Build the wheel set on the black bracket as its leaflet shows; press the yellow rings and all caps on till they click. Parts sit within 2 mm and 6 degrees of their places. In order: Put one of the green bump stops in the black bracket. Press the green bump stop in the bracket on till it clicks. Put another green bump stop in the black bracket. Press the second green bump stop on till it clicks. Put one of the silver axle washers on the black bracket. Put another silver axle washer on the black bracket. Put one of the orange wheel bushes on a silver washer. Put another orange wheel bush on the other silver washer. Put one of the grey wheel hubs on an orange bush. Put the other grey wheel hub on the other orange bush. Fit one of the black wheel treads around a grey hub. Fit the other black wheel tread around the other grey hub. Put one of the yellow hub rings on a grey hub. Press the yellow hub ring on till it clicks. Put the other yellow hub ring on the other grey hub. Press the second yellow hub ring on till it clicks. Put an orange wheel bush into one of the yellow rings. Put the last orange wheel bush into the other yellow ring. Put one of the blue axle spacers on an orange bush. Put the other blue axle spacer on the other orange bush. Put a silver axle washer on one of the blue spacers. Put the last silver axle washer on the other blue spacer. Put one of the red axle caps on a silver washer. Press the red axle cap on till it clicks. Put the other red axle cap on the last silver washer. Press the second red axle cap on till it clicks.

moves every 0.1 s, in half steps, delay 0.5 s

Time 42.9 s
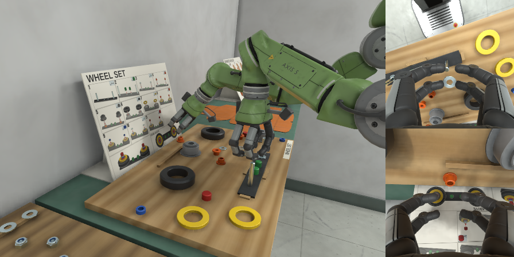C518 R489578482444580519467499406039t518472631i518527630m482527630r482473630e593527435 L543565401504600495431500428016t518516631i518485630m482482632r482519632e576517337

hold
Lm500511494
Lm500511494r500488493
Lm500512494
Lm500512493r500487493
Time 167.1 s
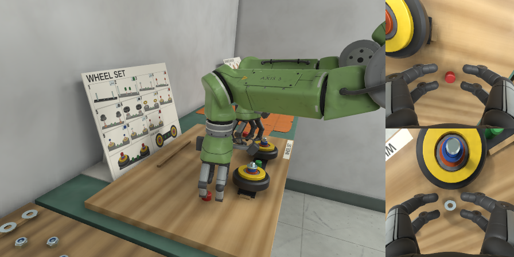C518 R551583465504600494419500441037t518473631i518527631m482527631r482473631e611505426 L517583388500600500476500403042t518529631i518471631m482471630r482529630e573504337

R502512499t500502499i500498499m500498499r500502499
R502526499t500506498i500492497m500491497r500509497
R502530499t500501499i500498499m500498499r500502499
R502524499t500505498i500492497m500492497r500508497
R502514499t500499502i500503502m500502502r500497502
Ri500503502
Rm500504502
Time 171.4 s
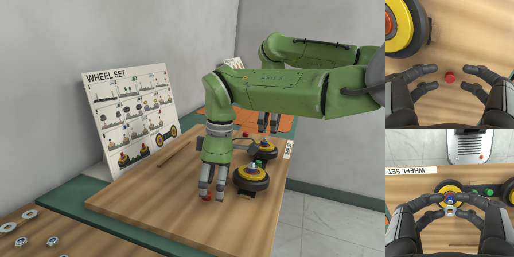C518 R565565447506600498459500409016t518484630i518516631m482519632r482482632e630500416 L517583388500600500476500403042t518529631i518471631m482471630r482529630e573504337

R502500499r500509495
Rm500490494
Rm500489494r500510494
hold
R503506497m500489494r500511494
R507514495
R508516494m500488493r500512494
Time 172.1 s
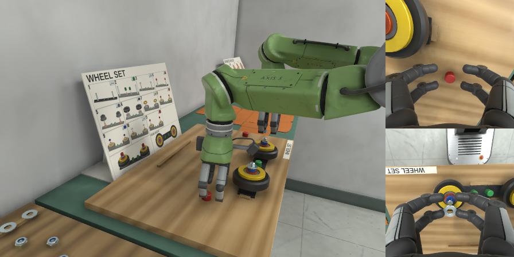C518 R565565448506600497459500409016t518484630i518516631m482518632r482482631e630500416 L517583388500600500476500403042t518529631i518471631m482471630r482529630e573504337

R508516494
R506516498r500513493
R502518499m500487493
R502520499r500514493
R502520499
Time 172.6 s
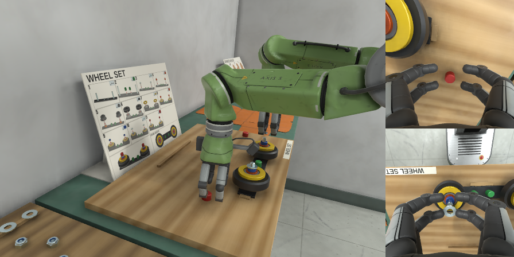C518 R565567447506600497459500409016t518484630i518516631m482518631r482481631e631501416 L517583388500600500476500403042t518529631i518471631m482471630r482529630e573504337

R502514499m500486492
Rr500515492
R502502499m500485492
Rr500516492
Rt500498500i500502500m500487492r500514492 L502500499t500496500i500502500m500501500r500499500
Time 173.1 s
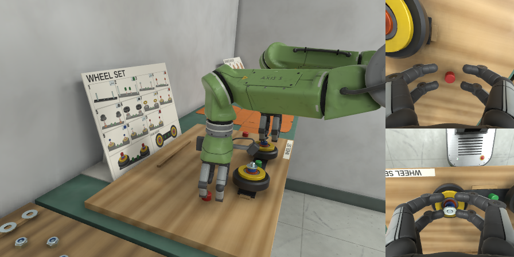C518 R566572447506600497459500409016t518484630i518516631m482518631r482481631e631502415 L517583388500600500476500403042t518529631i518471631m482471630r482529630e573504337

Rt500492500i500508500m500493493r500508493 L500512500t500492500i500507500m500507500r500493500
R502500499t500487501i500512500m500500494r500502494 L499526498i500511500m500511500r500488500
Rm500501495r500499495 L499528498t500494500i500504500m500507501r500492500
Rm500503497r500498497 L500522500t500500499i500502498m500501499r500498499
Rt500499500i500503500m500504500r500496500 L502512499t500504500i500501500m500501500r500499500
Rm500507503r500493503 Lt500499500i500504500m500503500r500497500
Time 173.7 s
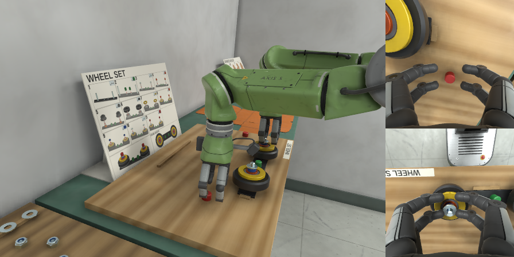C518 R566573447506600497459500409018t518483630i518517631m482518631r482481631e631503415 L517583388500600500476500403039t518527631i518472631m482472630r482528630e573504337

R498488501500498500500m500507504r500492504 L502500499t500496501
R492474508500496500500m500506504 Lt500494500
R475474524501492502500r500496502 Lt500499499i500501499m500502499r500498499
R457484542501490502500 Lt500499499i500504498m500505498r500495498
R445500559501488502500 Lt500497498i500507496m500508496r500492496
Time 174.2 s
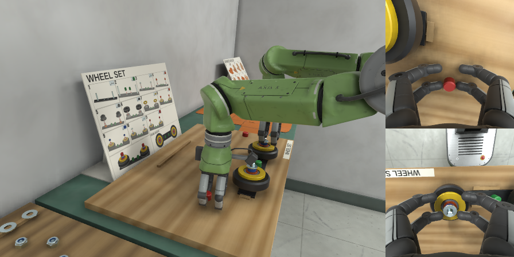C518 R566574447506600497459500409041t518471631i518529631m482522626r482479626e631503415 L517589388500600500476500403028t518524630i518479630m482480630r482520630e572506338

R440514567501486502500 Lt500497498i500506497
R446522576502486504500 L500490500500502500500
R462526584502486504500 L502478499500504500500i500501500
R488528588502486504500 L510460502500512500500t500501503i500494504m500501501r500500501
R515526590502484506500 L520446507500520500500t500501503
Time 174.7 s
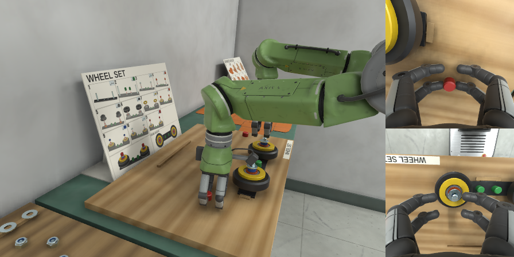C518 R559569453505600498465500406042t518471631i518529631m482529631r482472630e626503418 L517589388500600500476500403019t518519630i518484629m482482630r482518630e572506338

R535524587502484506500 L534440514500526500500i500495503
R548524582503486503500 L551440522500532500500m500502500r500498500
R552524576503486503500 L565446529500534500500m500503500
R547520569503488503500 L570456531499534498500m500503499
R538514553503490503500 L573466532499532498500r500497499
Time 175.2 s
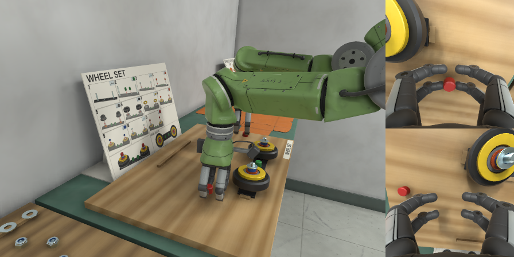C518 R549576476503600498478499402042t518471631i518529631m482529631r482471630e609506429 L518583388500600500470500405014t518517630i518486629m482482631r482518631e573504337

R527510536503494501500 L570474531499530498500
R514506518 L558482523501524497500m500503499
R506502504502498499500 L539486516501516497500m500504498r500496499
R503498497 L521492508500508500500r500496498
L509498501500504500500
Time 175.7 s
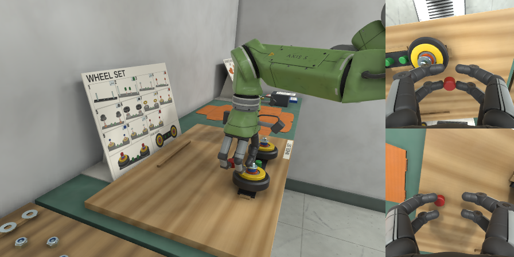C518 R561582497500600499491499400042t518471631i518529631m482529631r482471630e607508436 L533569395499600500443499418018t518517631i518483631m482482632r482519632e578500333

Lr500496498
Lm500504498r500496498
hold
hold
Lr500495498
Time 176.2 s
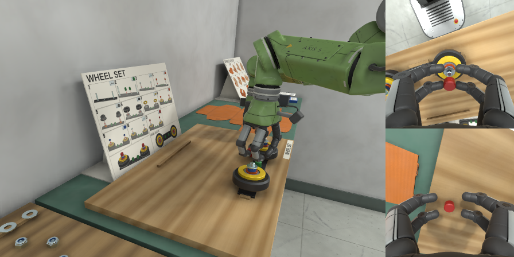C518 R563583500500600500493500400042t518471631i518529631m482529631r482471630e607509438 L544565400499600500431499428018t518517631i518483631m482482631r482518631e579498332

Lm500505498
hold
hold
Lm500505497r500495497
hold
R501498497 L502498499r500494497
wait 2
L503506497
L504514494m500506498r500494498
L506516493
L507516495
L505516496
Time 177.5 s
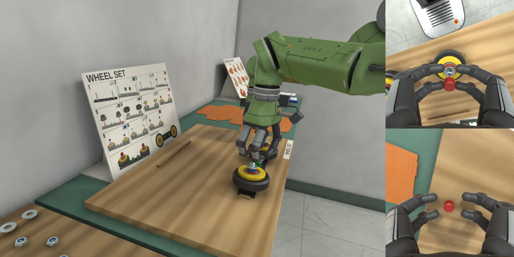C518 R563583500500600500493500400042t518471631i518529631m482529631r482471630e607509438 L544565401500600500431500428018t518517631i518483631m482482630r482518630e579498332

L501518497
L502516499
L501512497
L501506497r500493498
hold
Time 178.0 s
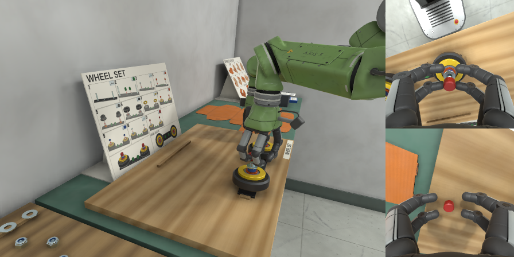C518 R563583500500600500493500400042t518471631i518529631m482529631r482471630e607509438 L545569400500600500431500428018t518517631i518483631m482482631r482518631e579499331

Lm500507498
hold
R499498498 Lt500503500i500497500m500504498r500496498
Lt500507500i500493500m500499498r500501498
Lm500498498r500502498
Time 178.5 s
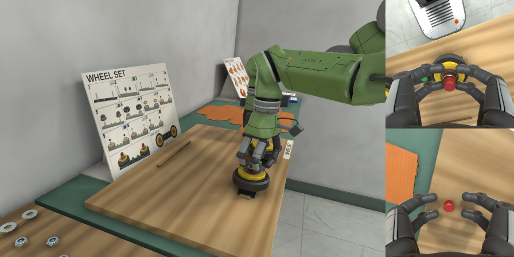C518 R563583500500600500493500400042t518471631i518529631m482529631r482471630e607509438 L545572400500600500430500428018t518517631i518483631m482482631r482517631e579501331

L502498499i500496500m500497498r500503498
L502496499r500503499
L502488499m500497501r500503501
L501482497m500497502r500503502
L501478497
L501480497
L502488499
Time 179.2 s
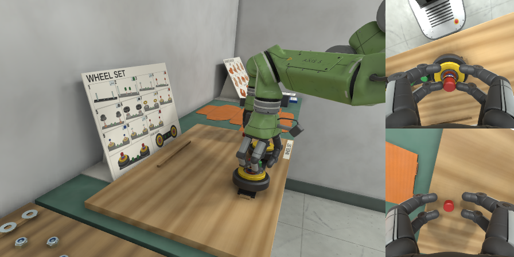C518 R563583500500600500493500400042t518471631i518529631m482529631r482471630e607509438 L545572400500600500430500428031t518524631i518477631m482480629r482520629e579501331

hold
hold
Lt500496500i500503500m500503500r500497500
L501498497t500493500i500505500m500505500r500495500
Li500505500
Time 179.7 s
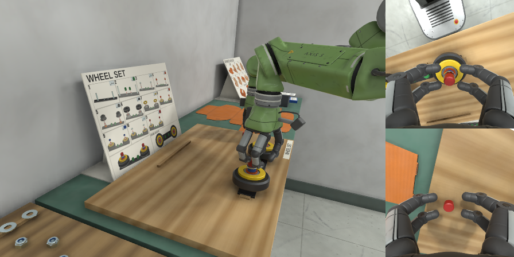C518 R563583500500600500493500400042t518471631i518529631m482529631r482471630e607509438 L545568400500600500431500428031t518524631i518477631m482477630r482523631e579499331

Li500505500m500505500r500495500
Lt500498500i500505500m500505500r500495500
Lt500498500i500505500m500505500r500495500
Lt500497500i500505500m500505500r500495500
Lt500496500i500505500m500505500r500495500
Lt500496500i500505500m500505500r500495500
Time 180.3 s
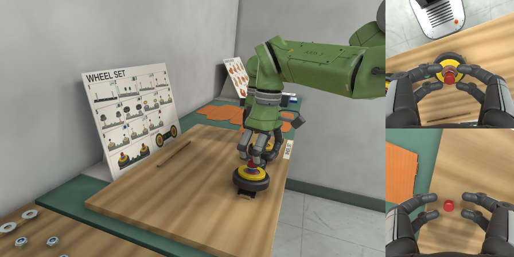C518 R563583500500600500493500400042t518471631i518529631m482529631r482471630e607509438 L545568400500600500430500428022t518518631i518481631m482481630r482519631e579499331

Lt500496500i500505500m500505500r500495500
Lt500496500i500505500m500505500r500495500
Lt500496500i500505500m500505500r500495500
Lt500495500i500504500m500504500r500496500
Lt500495500
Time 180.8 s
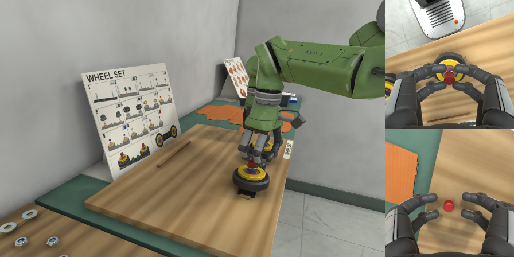C518 R563583500500600500493500400042t518471631i518529631m482529631r482471630e607509438 L545568400500600500430500428009t518513631i518488631m482488630r482512631e579499331

Lt500497498i500505497m500506497r500494497
Lm500505497
L501502497m500505497
Li500505498
hold
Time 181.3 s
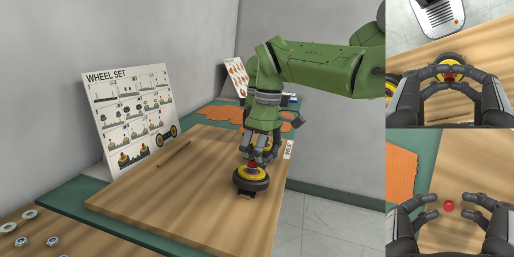C518 R563583500500600500493500400042t518471631i518529631m482529631r482471630e607509438 L545568400500600500430500428000t518508632i518494631m482493631r482507632e579499331

L502500499i500504498
L502502499r500495498
hold
L501502497i500503498m500504498r500496498
L501508497r500496497
L501514497
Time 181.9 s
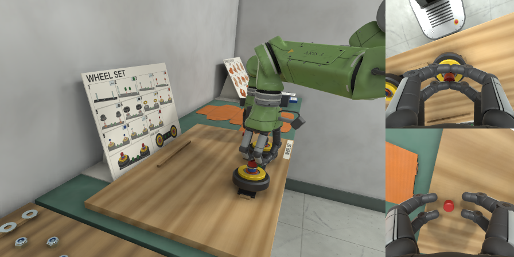C518 R563583500500600500493500400042t518471631i518529631m482529631r482471630e607509438 L545568400500600500431500428000t518507631i518495631m482494631r482506631e579499331

L501524497t500498499m500503498r500497498
L502530495i500503498
L502534495t500499498
L502538495
L500538496
